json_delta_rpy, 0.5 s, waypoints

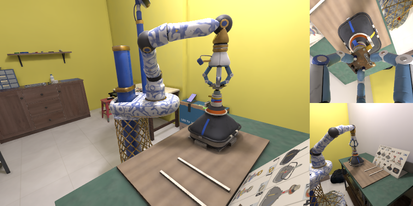R 421 -294 275, -1 0 -100, 12 99 0, 38, tips 0 -27 132, 26 14 133, -22 11 131. Base. Camera 293 -995 435, -22 92 -32, 97 22 -6

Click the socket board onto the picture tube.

{"arm": {"position": {"x": 0.0, "y": -0.1, "z": -4.2}, "grip": 0.16, "thumb": {"thumb_x": 0.0, "thumb_y": 1.1, "thumb_z": -0.2}, "index": {"index_x": -8.0, "index_y": -3.0, "index_z": -4.0}, "middle": {"middle_x": 5.0, "middle_y": 0.0, "middle_z": -2.0}}}
